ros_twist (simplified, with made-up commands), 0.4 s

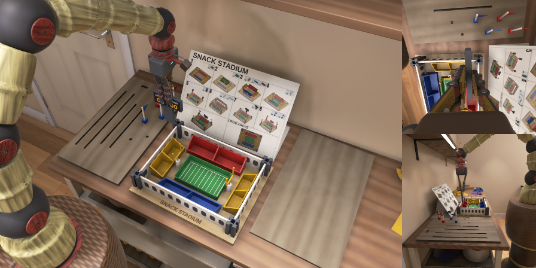R 592 -20 256, 0 1 -100, 100 4 0, 11. Base. Camera -91 -569 1085, 55 34 -76, 51 -86 -1

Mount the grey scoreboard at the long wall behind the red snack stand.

twist: {linear: {x: 0.080, y: -0.245, z: -0.029}, angular: {x: 0.00, y: 0.01, z: -0.02}}
gripper: {position: 0.000}
cmd_vel: {linear: {x: 0.000, y: 0.000}, angular: {z: 0.000}}
